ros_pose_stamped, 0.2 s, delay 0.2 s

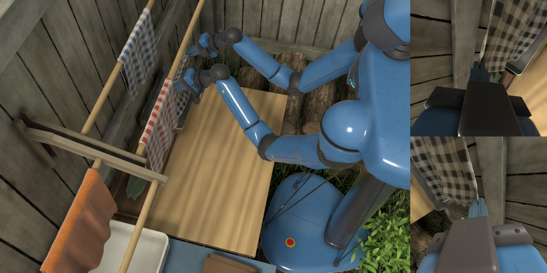R 735 -196 243, 81 12 -57, 57 8 82, 2. L 708 -3 245, 81 12 -57, -57 -8 -82, 2. Base. Camera 155 811 1423, 25 -47 -85, -91 -41 -5
right_pose: {position: {x: 0.7347, y: -0.1965, z: 0.2434}, orientation: {x: 0.582, y: 0.669, z: 0.350, w: 0.302}}
right_gripper: {position: 0.0023}
left_pose: {position: {x: 0.7078, y: -0.0030, z: 0.2454}, orientation: {x: -0.670, y: 0.582, z: -0.302, w: 0.349}}
left_gripper: {position: 0.0024}
base: {forward: 0.0000, left: 0.0000, turn_left: 0.000}

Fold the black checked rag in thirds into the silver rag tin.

right_pose: {position: {x: 0.7577, y: -0.1926, z: 0.2141}, orientation: {x: 0.584, y: 0.670, z: 0.345, w: 0.301}}
right_gripper: {position: 0.0018}
left_pose: {position: {x: 0.7299, y: 0.0004, z: 0.2149}, orientation: {x: -0.672, y: 0.583, z: -0.299, w: 0.347}}
left_gripper: {position: 0.0018}
base: {forward: -0.0001, left: 0.0000, turn_left: 0.000}
